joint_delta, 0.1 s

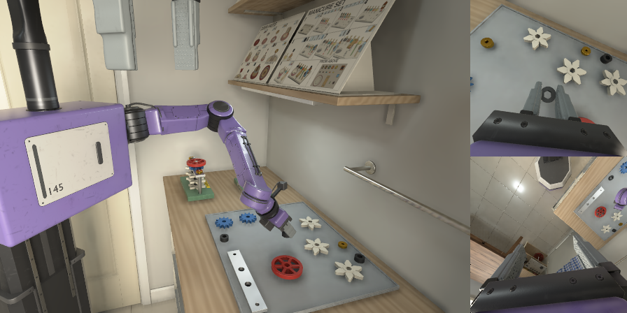R joints 157 -1 16 49 48 -139 67, 509 -167 581, 0 0 -100, 0 100 0, 94. L joints 98 52 52 102 22 88 96, 553 378 70, 36 53 -77, 83 -56 0, 28. Torso joints 834. Base. Camera 702 -416 572, -37 88 -30, 92 39 1

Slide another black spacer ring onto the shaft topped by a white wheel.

R500499500499501499501500 L569633470558485458413472 B500500500
